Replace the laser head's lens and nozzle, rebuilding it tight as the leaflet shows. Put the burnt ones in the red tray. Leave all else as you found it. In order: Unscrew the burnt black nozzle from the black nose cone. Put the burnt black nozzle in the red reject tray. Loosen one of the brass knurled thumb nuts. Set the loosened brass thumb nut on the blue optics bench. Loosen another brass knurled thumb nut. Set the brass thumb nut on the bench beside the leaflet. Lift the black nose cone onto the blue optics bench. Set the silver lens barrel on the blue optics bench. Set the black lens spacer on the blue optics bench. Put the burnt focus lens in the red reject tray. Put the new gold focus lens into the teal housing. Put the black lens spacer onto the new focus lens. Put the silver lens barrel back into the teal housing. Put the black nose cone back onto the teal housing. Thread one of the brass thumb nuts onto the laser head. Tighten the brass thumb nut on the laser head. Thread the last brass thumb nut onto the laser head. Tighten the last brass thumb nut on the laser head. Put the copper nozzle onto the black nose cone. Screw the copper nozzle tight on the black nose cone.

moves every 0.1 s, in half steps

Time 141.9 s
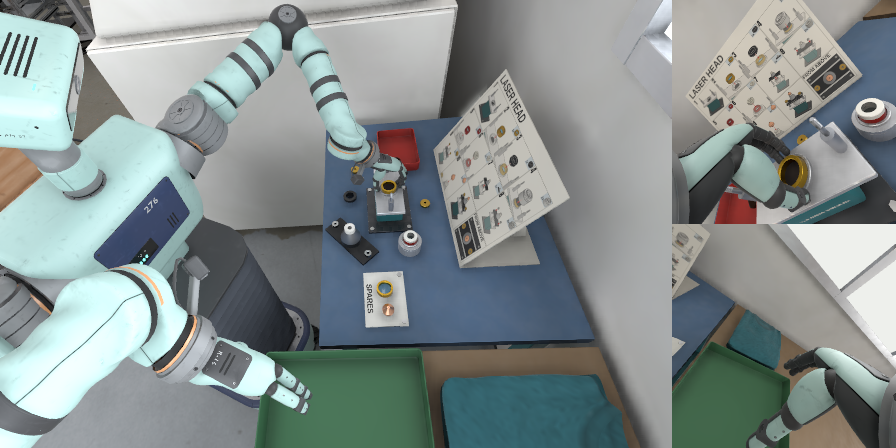C554 R466613271500600500591500459080t513490603i518589604m503590605e390576229 L516674400500600500403500477043t513490605i518434606m504435606e462592452

L496496499500498500500t500496500i500505500m500501500
Lt500496500i500505500
Lt500495500i500506500m500501499
L498498501500498500500t500495500i500501500
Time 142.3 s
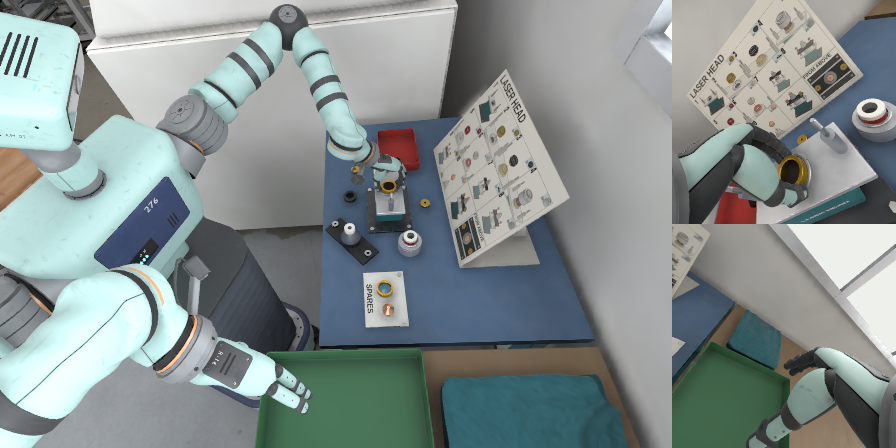C554 R466613271500600500591500459080t513490603i518589604m503590605e390576229 L516674399500600500403500477037t513486605i518438606m503435606e462592451

Lt500498499i500503499m500503499
L496496499t501493499i499506499m500504499
L496490499t501489498i499509498m500506499
L498480501t501488498i499509498
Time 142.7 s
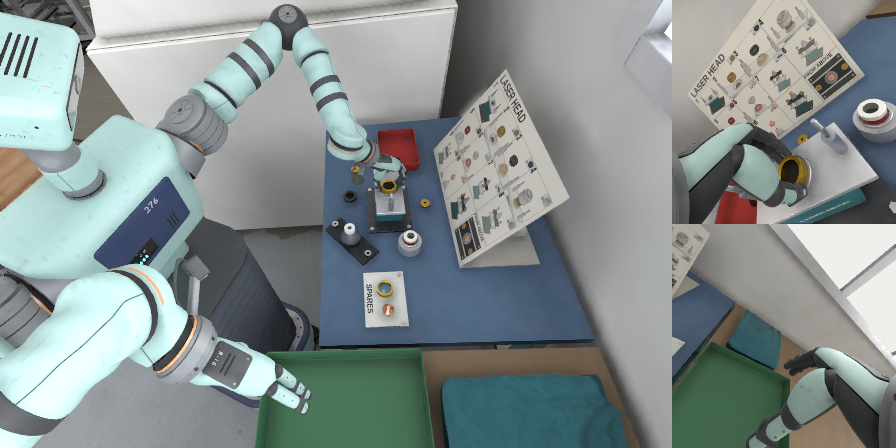C554 R466613271500600500591500459080t513490603i518589604m503590605e390576229 L516673400500600500403500476035t513485604i518438605m503437605e462592452

L497464503t501488498i500510498m500505499
L498448508500498500500
L503432528t500487498
L510424550500498500500
